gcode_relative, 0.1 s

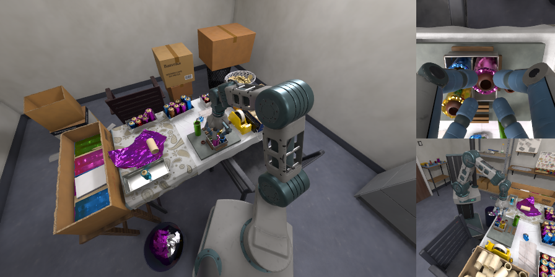R 477 293 146, 0 0 -100, -5 100 0, 34, tips 0 -27 158, 26 0 158, 0 26 158, -27 0 158. Base. Head 19 54. Camera 9 186 765, 56 19 -81, 32 -95 0

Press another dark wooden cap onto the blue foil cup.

G91 G1 X0.0 Y0.0 Z0.0 A0.0 B0.0 C0.0 S34.0
